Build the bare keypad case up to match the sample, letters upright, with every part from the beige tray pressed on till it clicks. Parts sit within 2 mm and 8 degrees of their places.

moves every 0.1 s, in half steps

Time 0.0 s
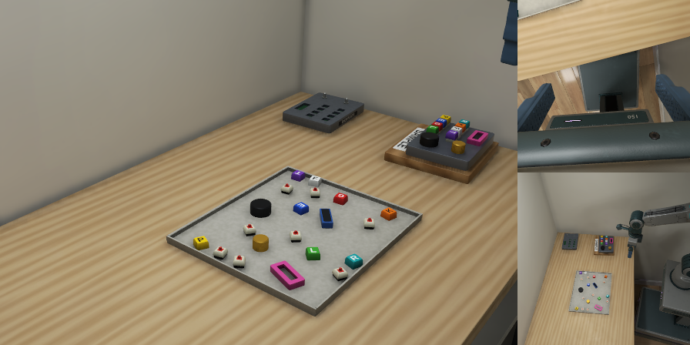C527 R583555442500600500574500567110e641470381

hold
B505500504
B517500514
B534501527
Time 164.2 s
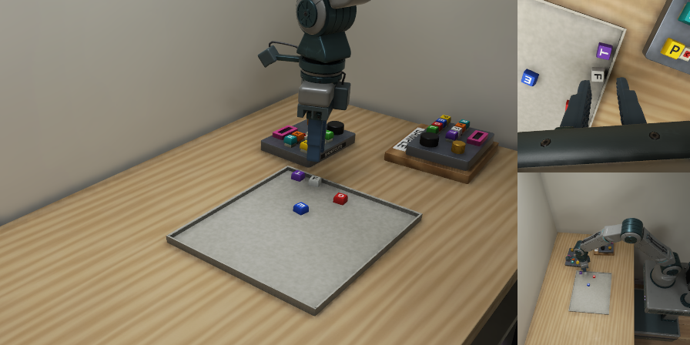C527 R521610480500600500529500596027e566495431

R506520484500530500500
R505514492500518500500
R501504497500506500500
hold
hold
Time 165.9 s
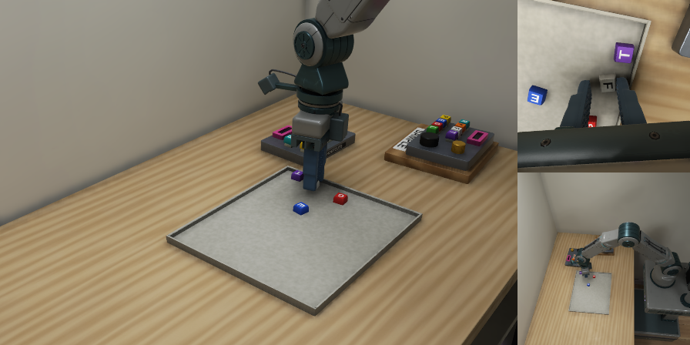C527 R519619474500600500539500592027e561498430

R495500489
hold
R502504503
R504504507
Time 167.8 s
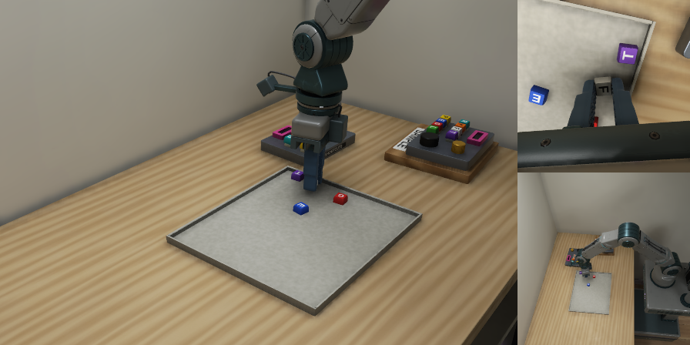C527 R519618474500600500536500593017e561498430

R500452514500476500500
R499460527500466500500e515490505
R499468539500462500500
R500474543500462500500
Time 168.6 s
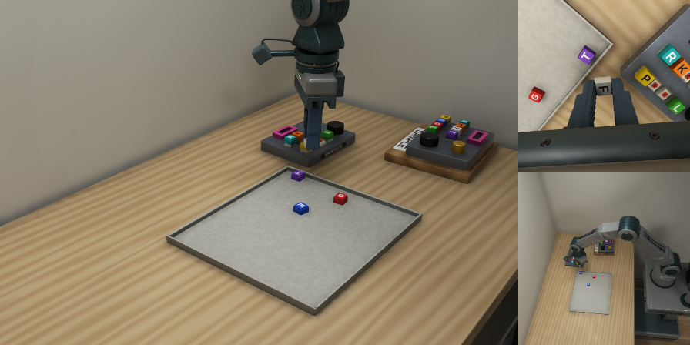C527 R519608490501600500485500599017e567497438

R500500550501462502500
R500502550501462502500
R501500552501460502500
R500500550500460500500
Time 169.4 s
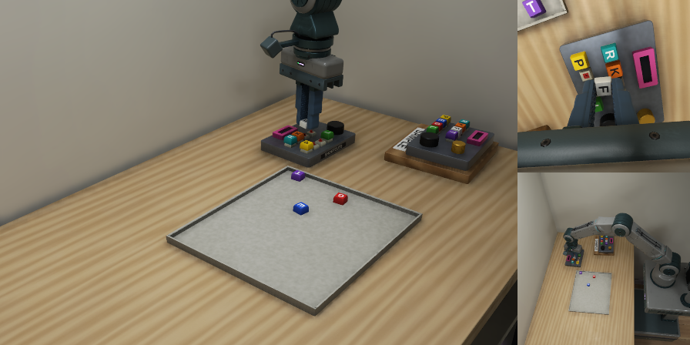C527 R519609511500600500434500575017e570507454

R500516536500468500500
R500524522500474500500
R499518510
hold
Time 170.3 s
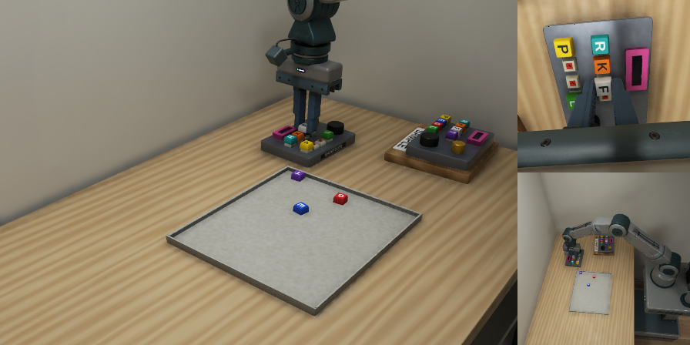C527 R518613516500600500423500564017e570513459

R500510500
R500510500
R500510500
R500510500
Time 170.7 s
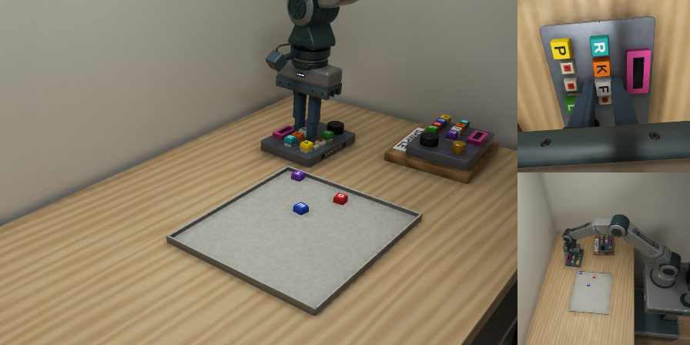C527 R518615516500600500423500564017e570514459

R502510499
R502514499
R502518499
hold
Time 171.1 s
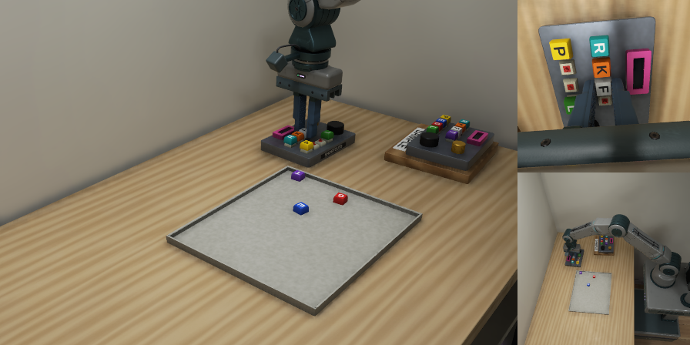C527 R518615516500600501423499564017e570514459

hold
R502506499
R502496499
R502494499
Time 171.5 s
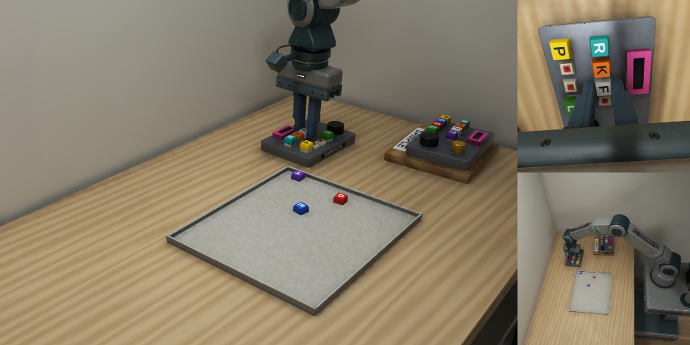C527 R518615516500600500423500564017e570513459

hold
hold
R500494500500500500510
R500494500500500500507
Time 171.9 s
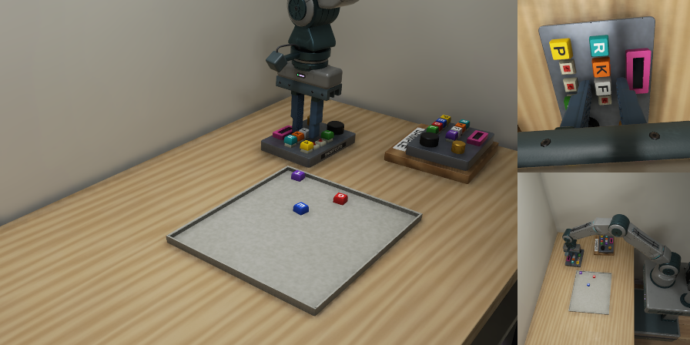C527 R518615516500600501423500564027e570513459

hold
hold
hold
hold
R501484497500506500500
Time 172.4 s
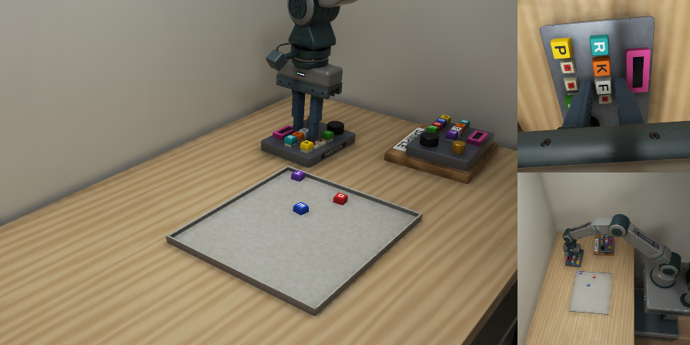C527 R519615516500600500423500564024e570513459

R498468494500512500503
R497468485500522500500
R496480476499530498500
R496492472499536498500
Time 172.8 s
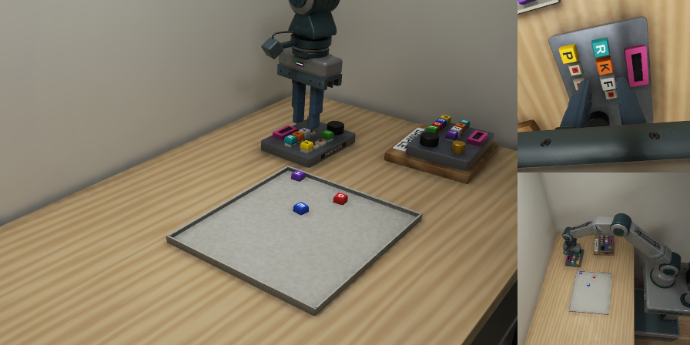C527 R518609513500600500433500575027e570509456

R495494470500536500500
R496496472500536500500
R496498472500536500500
R496500472500536500500
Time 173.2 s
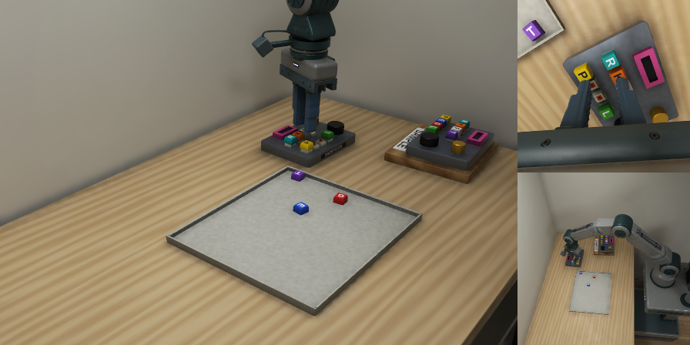C527 R517609507500600500455500590027e568506451

R496500469500536500500e486488471
R496500469500536500500
R495500470500536500500
R496500472499536498500
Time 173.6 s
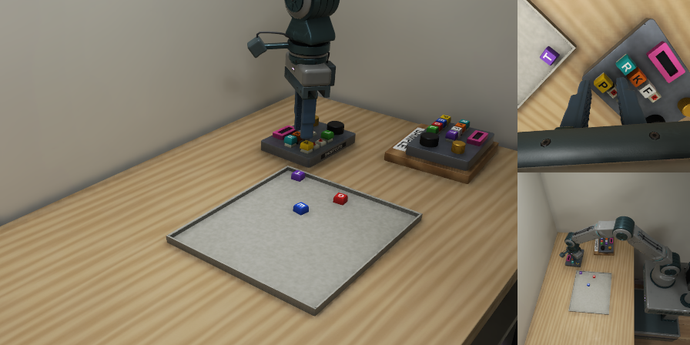C527 R516609500500600500480500598027e566503445

R497500471499536498500
R495500470500536500500
R495498470500536500500
R495500470500536500500
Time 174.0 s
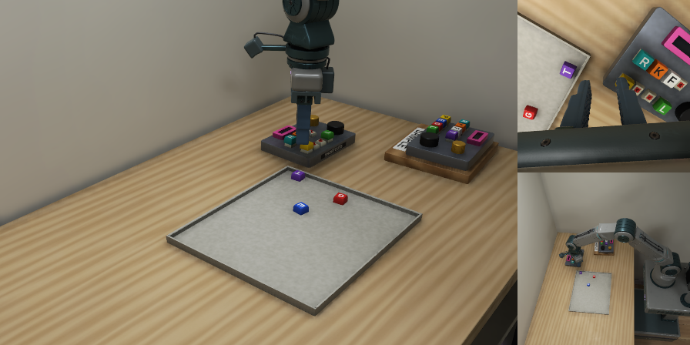C527 R515609494500600500507500600027e564501440

R496500469500536500500
R496502469500536500500
R496502472500536500500
R495504470500536500500
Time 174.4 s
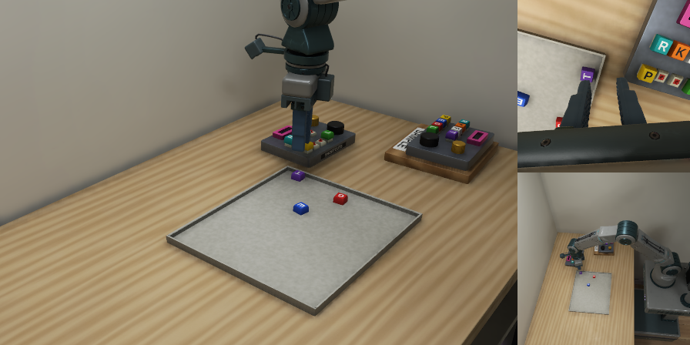C527 R515609488500600500533500595027e562500435

R497508473500536500500
R497514478500532500500
R497520485499528498500
R498514494499516498500
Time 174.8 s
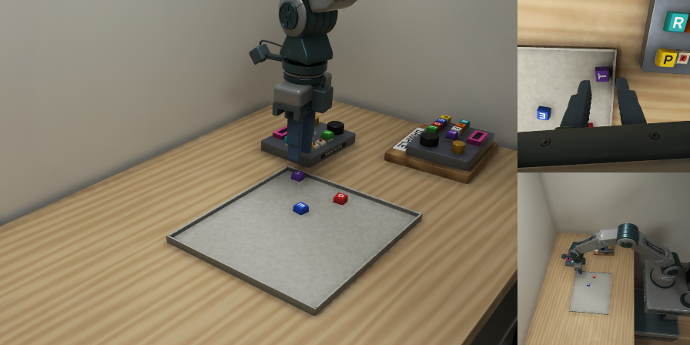C527 R514612483500600500554500584027e560500431

hold
hold
R502500499
R500502500
R498512501
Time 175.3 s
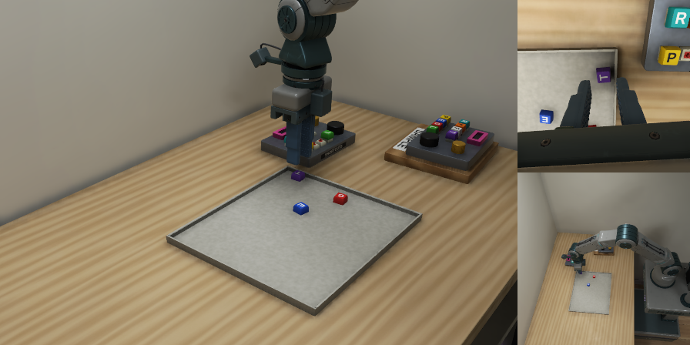C527 R514612483500600500556500583027e559500431

R497524502
R498530501
R498528501
R500518500
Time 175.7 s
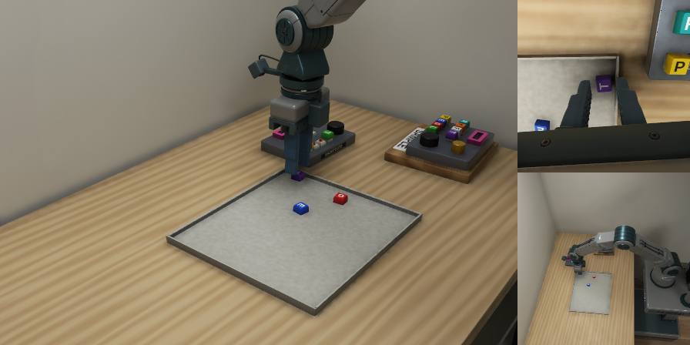C527 R513618483500600500556500583027e557503433

R500512500
R497504495
R493502490
R491500487
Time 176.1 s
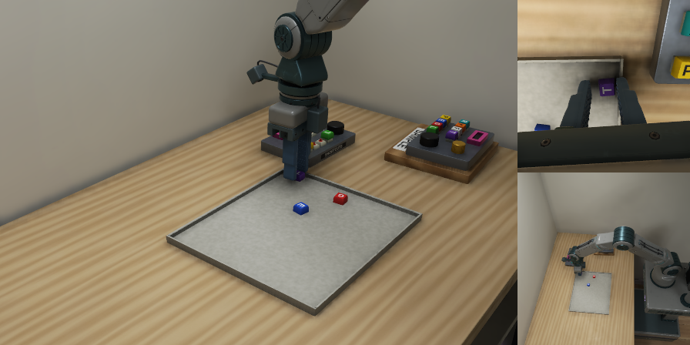C527 R513619482500600500556500583027e557504433

R491500487
R491498487
R492498488
R496500493
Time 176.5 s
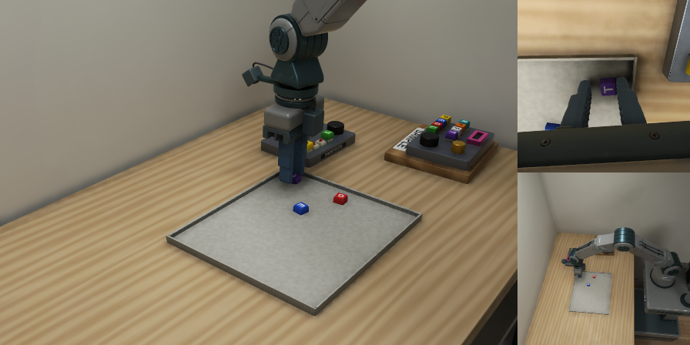C527 R511619480500600500556500583027e556504431

hold
R501504502
R503504505
R503508505
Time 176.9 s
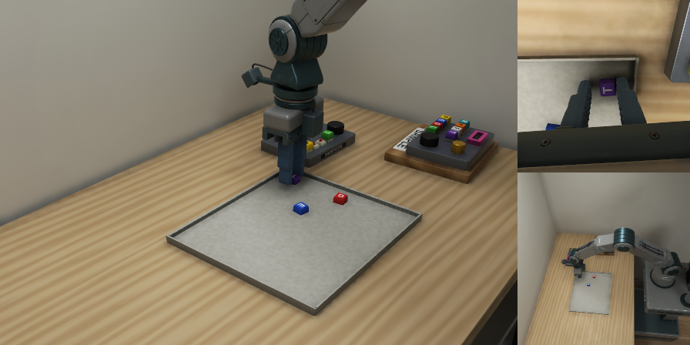C527 R511620480500600500556500583027e556504431

R503510505
hold
R501502502
hold
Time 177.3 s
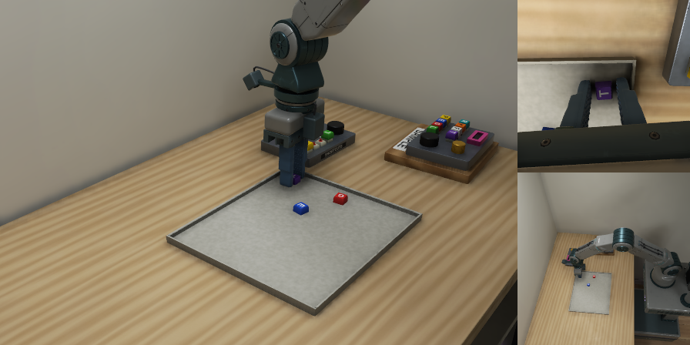C527 R511621480500600500556500583027e555505432

R500500500500500500494
hold
R500500500500500500494
hold
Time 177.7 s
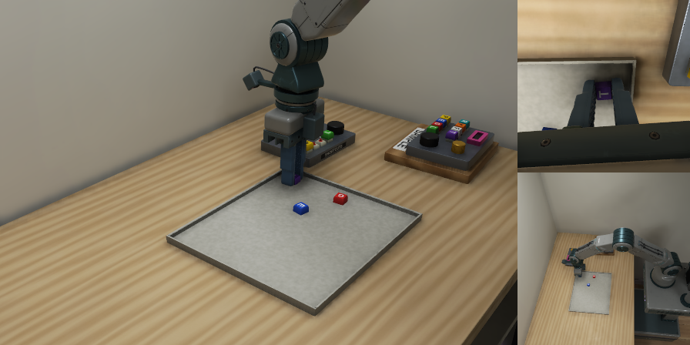C527 R511621480500600500556500583017e555505432

R500500500500500500494
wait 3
R500480500500506500500
R501462502500512500500
R503456508500524500500
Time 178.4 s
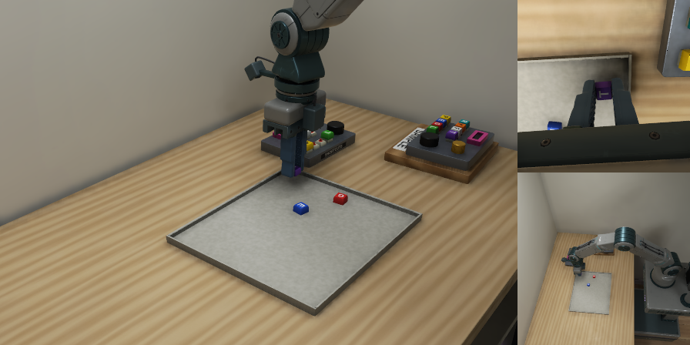C527 R512616481500600500561500579017e557503431

R505466516500532500500
R505472523500538500500e499496491
R508476526500538500500e497500495
R508482531500538500500e496504501
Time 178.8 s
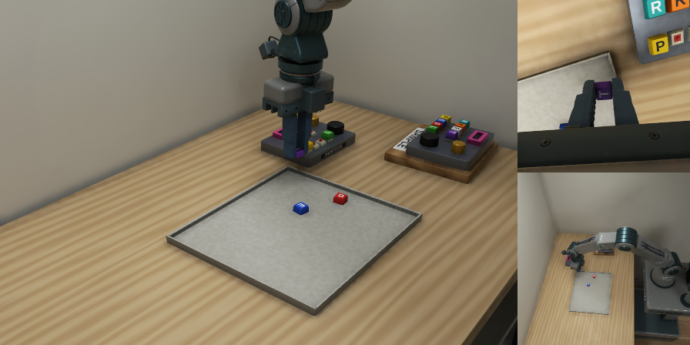C527 R513610485500600500580500560017e557501429

R510488534500538500500
R510490534500538500500
R509492535500538500500
R510496537500538500500
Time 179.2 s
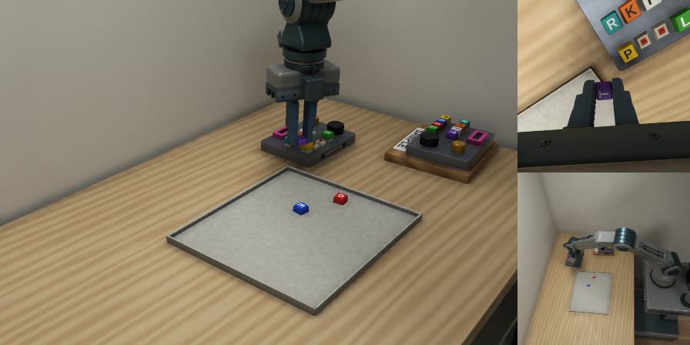C527 R515608493500600500593500536017e556503431

R510500537500538500500
R511500536500538500500
R510500534500536500500
R511500536500536500500
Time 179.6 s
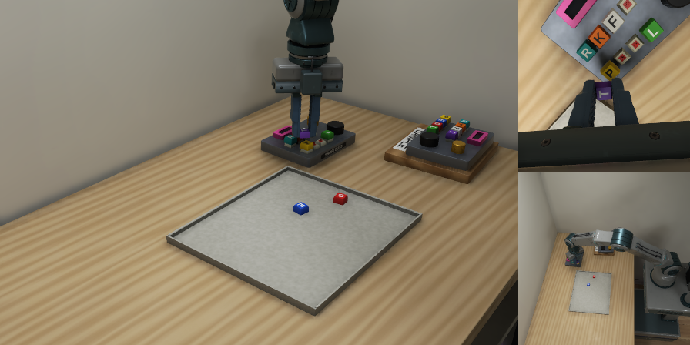C527 R517608500500600500600500510017e555506434

R510500537501538502500
R511502536500538500500
R510500537500538500500
R510500537500538500500
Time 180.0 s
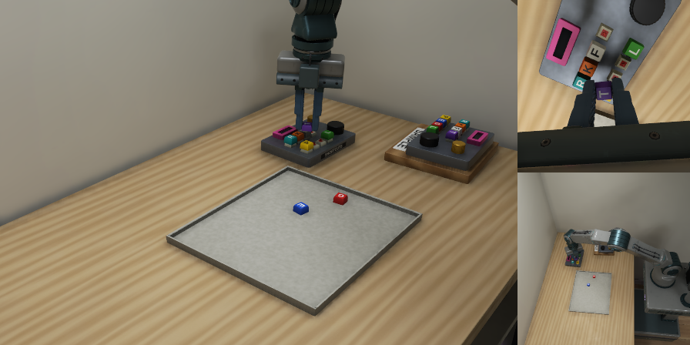C527 R519609508500600500598500482017e554510438

R511500536500538500500
R510500534500538500500
R510502534500538500500
R510502537500538500500
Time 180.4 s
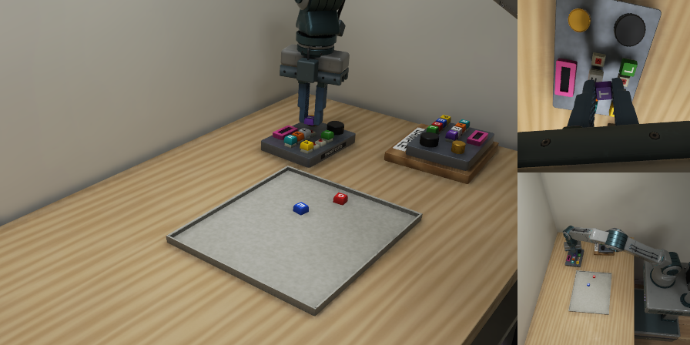C527 R521609515500600500589500455017e553514442

R510506534500536500500
R508514526502532499500
R504522514500526500500
R500516507501514502500
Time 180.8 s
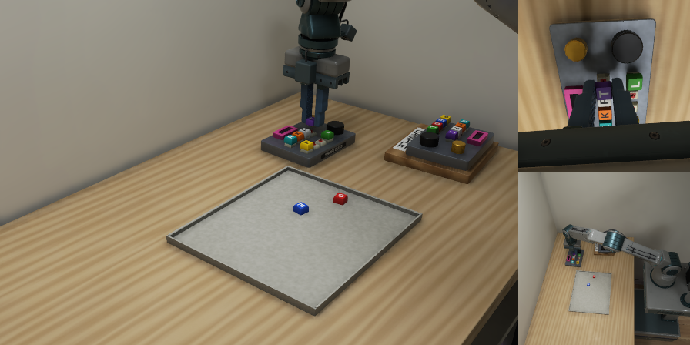C527 R522612520500600500578500437017e552519445

hold
hold
hold
R502506499499502498490
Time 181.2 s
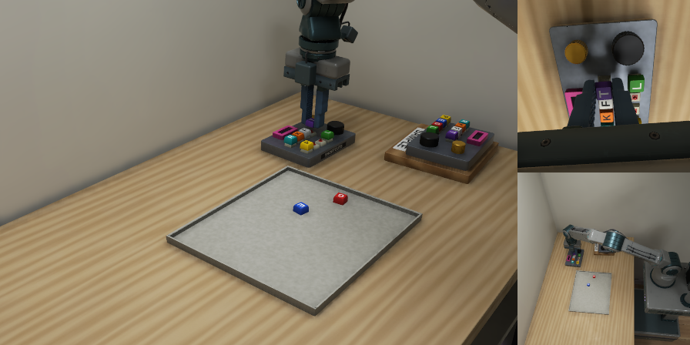C527 R522612520499600500578501437017e552519446

R501510497499504498500
R499512498
R499510498
R500508500
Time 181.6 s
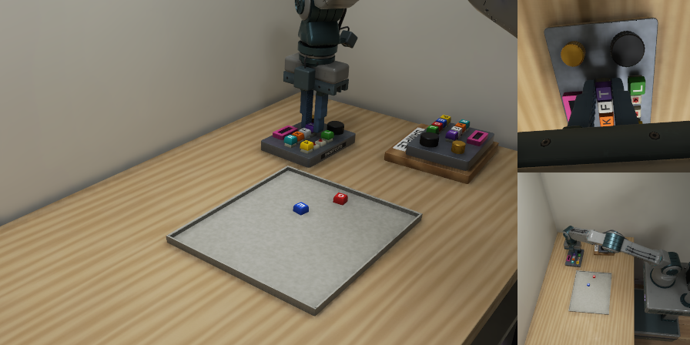C527 R522614520500600500576500436017e551521446

R500508500
R500510500
R500512500e493508497
R500514500
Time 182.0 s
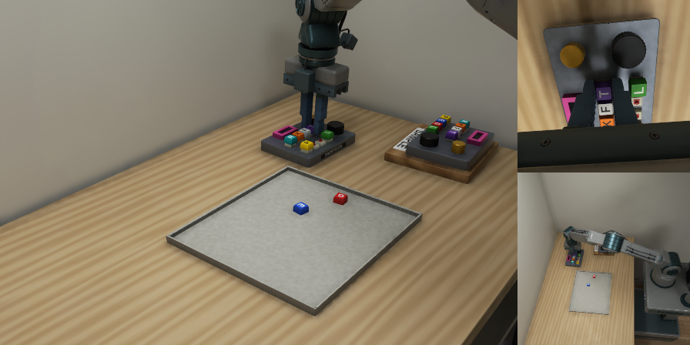C527 R522615520500600500577500436017e551521446

R502518499
R500518500
R500516500
R500506500
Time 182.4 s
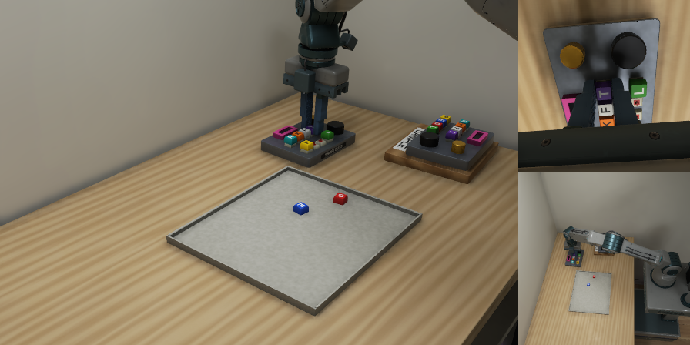C527 R522615520500600500576500436017e551522446

R502498499
R502494499500500500500
hold
hold
hold
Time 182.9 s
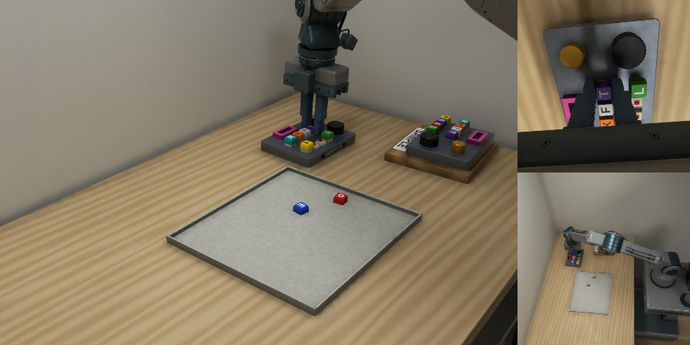C527 R522615520500600500576500435017e551521445

R500494500500500500510
R500494500500500500507
hold
hold
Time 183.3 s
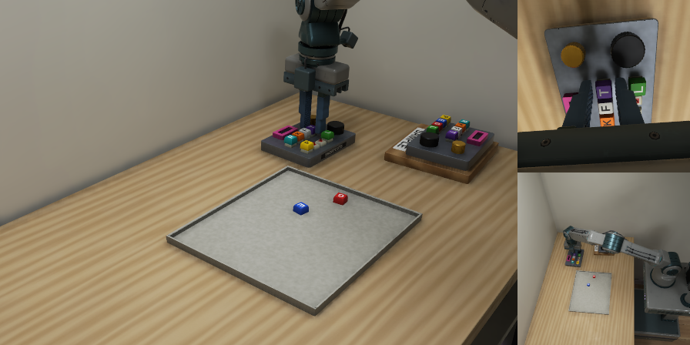C527 R522615520500600500576500435024e551521445

hold
hold
R499482496500494500500
R500466488500488500503
R502466477500478500500
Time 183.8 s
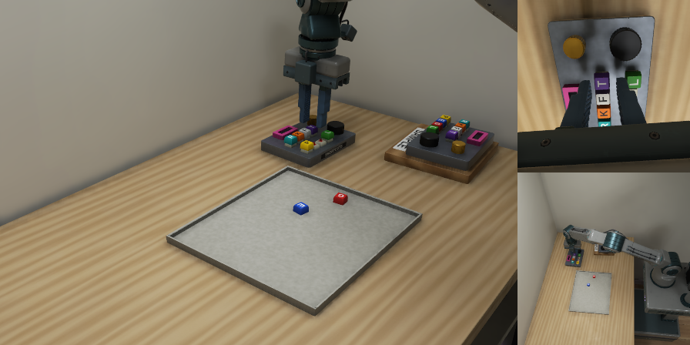C527 R522610518500600500580500440027e551518444

R506482465500468500500
R505492461500464500500
R506496458500464500500
R506498458500464500500
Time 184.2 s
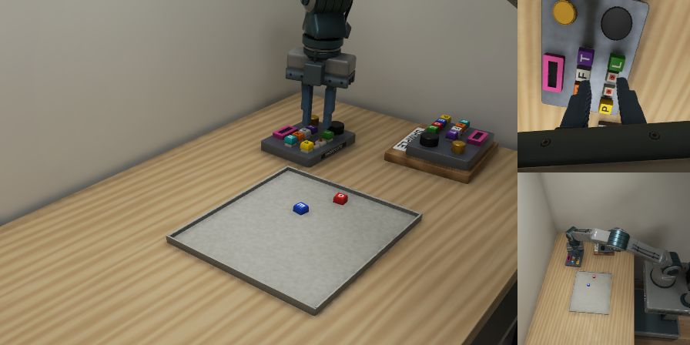C527 R523609510500600500593501462027e554511439

R507500460500464500500
R506500458499464498500
R505500456499464498500
R505500456500464500500
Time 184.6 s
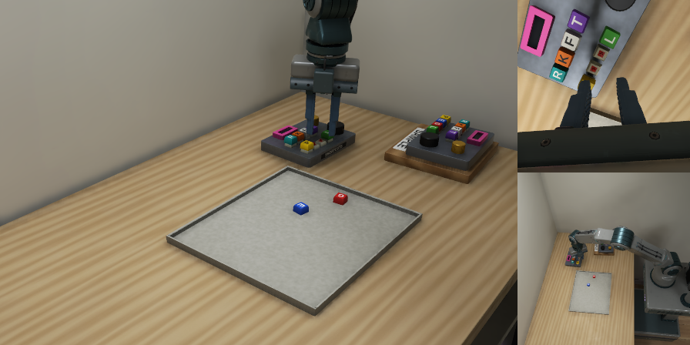C527 R524609501500600500599500488027e556505435

R508498457500464500500
R506498458500464500500
R505500456500462500500
R506500458500464500500e512480478
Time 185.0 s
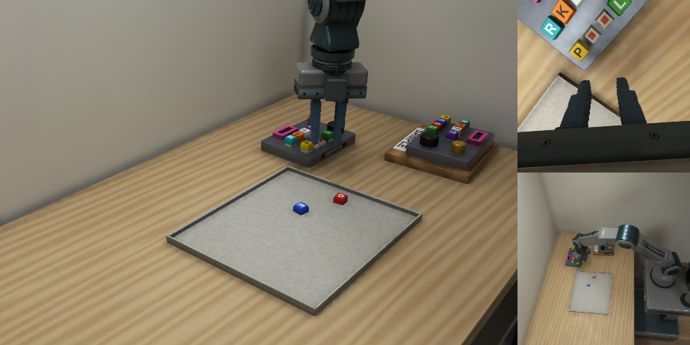C527 R526609492500600500599500515027e559499430

R506500458499464498500
R506500458499464498500
R506500458500464500500
R506498458500464500500
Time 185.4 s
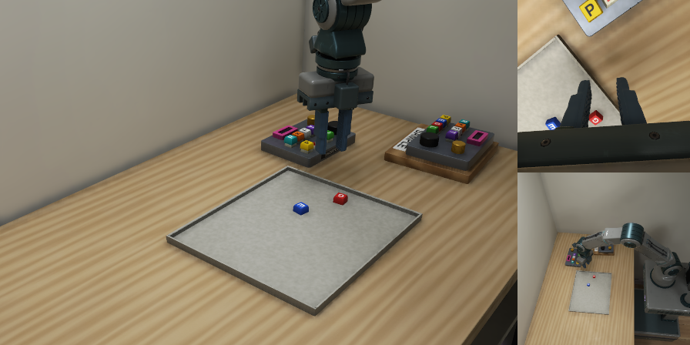C527 R527609483500600500592500540027e562495426

R505498456500464500500
R506500458500464500500
R506500458498464501500
R506500458497464499500
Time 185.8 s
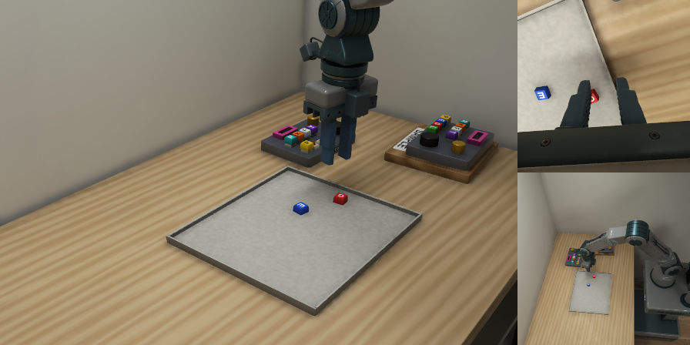C527 R528609474500600500578500563027e566491423

R506500458500464500500
R506504458500464500500
R505508461500464500500
R504516469500468500500
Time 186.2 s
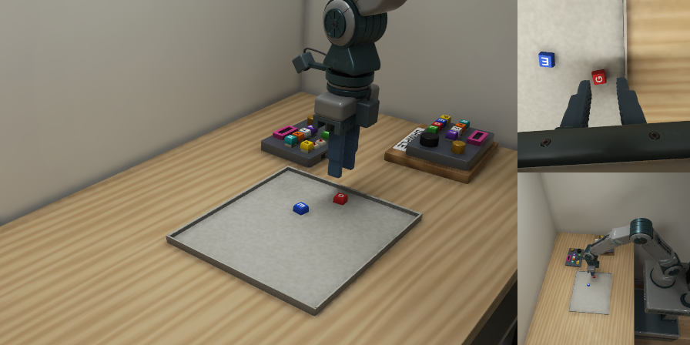C527 R529610466500600500559500581027e569488421

R503520479500474500500
R502514489500484500500
R501506497
hold
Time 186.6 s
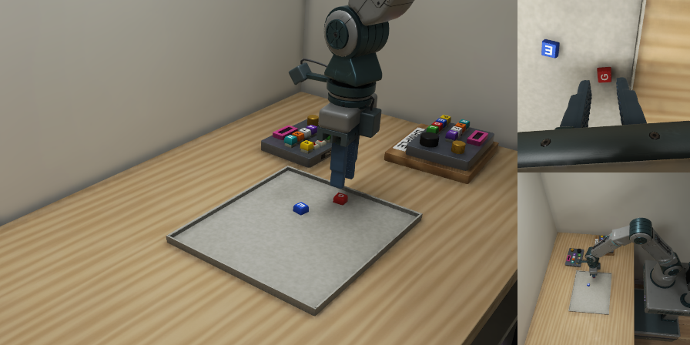C527 R530612464500600500551500586027e569488422

hold
R502516499
R504532499500502500500
R504538499
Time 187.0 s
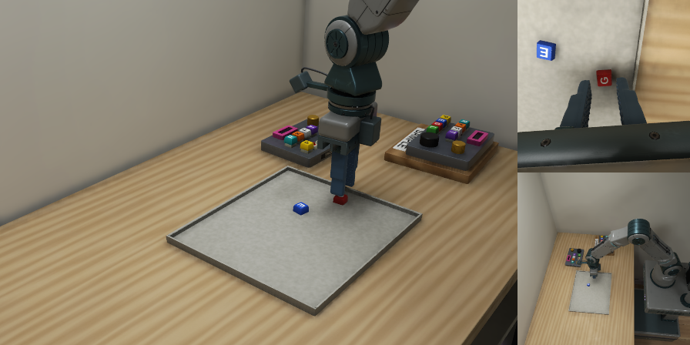C527 R530617464500600500551500586027e568490423

R503532501500502500500
R502522499
R500514500
R500506500
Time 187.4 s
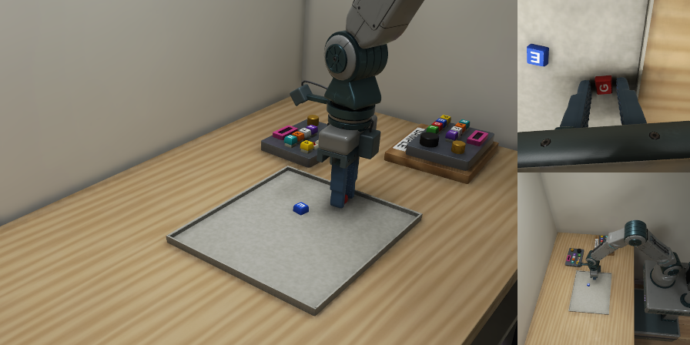C527 R530621464500600500552500586027e565492425

hold
hold
R500500500500500500494
hold
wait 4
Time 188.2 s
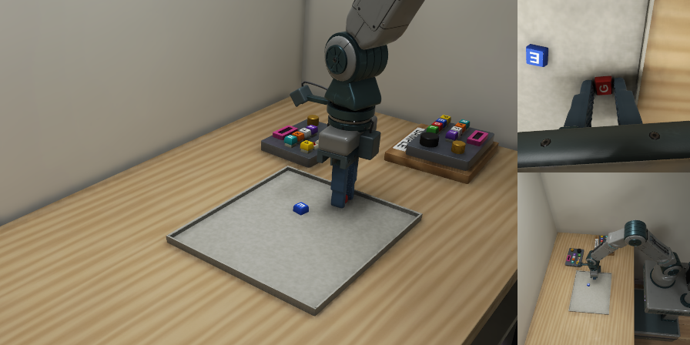C527 R530621464500600500552500586021e565492425

R500500500500500500494
hold
R500500500500500500494
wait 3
R500480500500506500500
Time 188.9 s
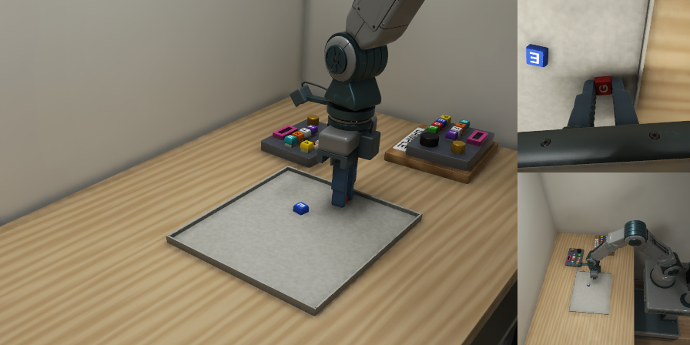C527 R530621464500600500552500586017e565492425

R499462503500512500500
R498456508500522500500
R498466516500530500500
R496472524500536500500
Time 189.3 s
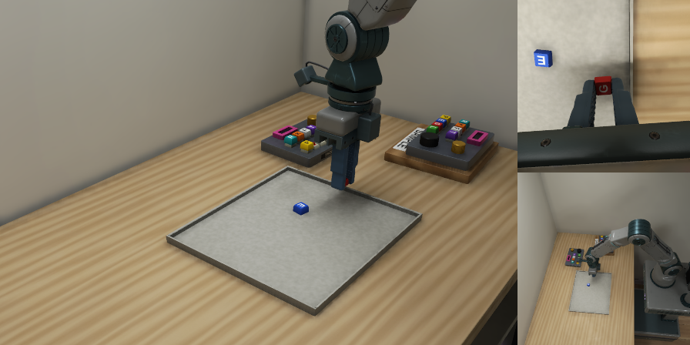C527 R530614465500600500564500577017e568489422

R497476528500538500500
R496480531500536500500
R498486533499536498500e486510500
R495490537500536500500e482512502
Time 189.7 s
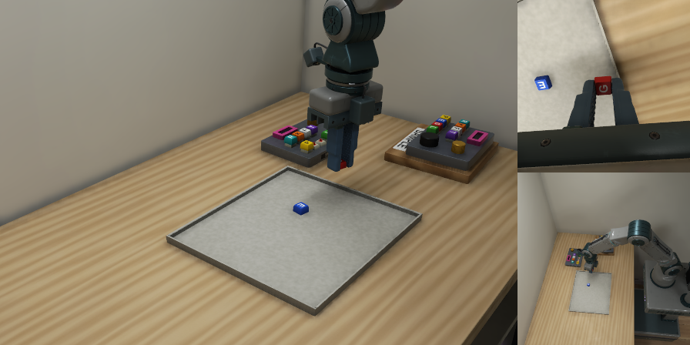C527 R529609472500600500582500557017e567490421

R495494537500536500500
R496498538500536500500
R496498538500536500500
R496500538500536500500
